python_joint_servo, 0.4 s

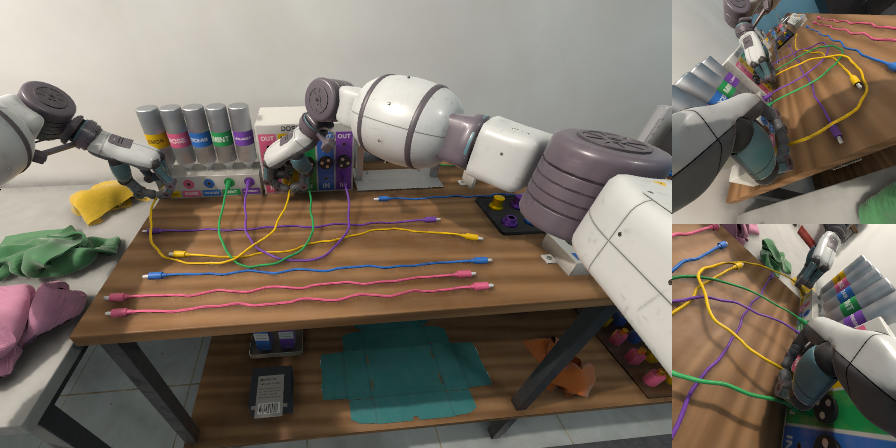R joints 121 19 -84 64 99 -58 -44, 933 53 836, 18 -6 -98, 15 99 -4, 0, tips 26 47 134, 28 67 135, 9 55 89. L joints 120 45 -84 54 126 -74 -83, 921 368 843, 13 -8 -99, -13 99 -9, 0, tips 27 -49 135, 32 -67 136, 8 -56 78. Torso joints 286. Base. Head -5 38. Camera 261 -7 1248, 78 -6 -62, -8 -100 0
right.servo_j([2.105, 0.336, -1.471, 1.124, 1.727, -1.014, -0.774])
right.gripper.move(0.000)
right.move_thumb(0.026, 0.047, 0.134)
right.move_index(0.028, 0.067, 0.135)
right.move_middle(0.009, 0.055, 0.089)
left.servo_j([2.097, 0.793, -1.462, 0.935, 2.198, -1.291, -1.444])
left.gripper.move(0.000)
left.move_thumb(0.027, -0.049, 0.135)
left.move_index(0.032, -0.067, 0.136)
left.move_middle(0.008, -0.056, 0.078)
torso.move(0.286)
base.move(0.000, 0.000, 0.000)
head.move(-0.080, 0.666)

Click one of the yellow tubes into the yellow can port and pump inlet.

right.servo_j([2.102, 0.329, -1.467, 1.099, 1.734, -1.017, -0.790])
right.move_thumb(0.024, 0.052, 0.131)
right.move_index(0.028, 0.064, 0.134)
right.move_middle(0.009, 0.054, 0.088)
left.servo_j([2.024, 0.904, -1.373, 1.097, 2.267, -1.206, -1.526])
left.move_thumb(0.027, -0.067, 0.125)
left.move_index(0.031, -0.052, 0.126)
left.move_middle(0.009, -0.057, 0.078)
head.move(-0.079, 0.666)
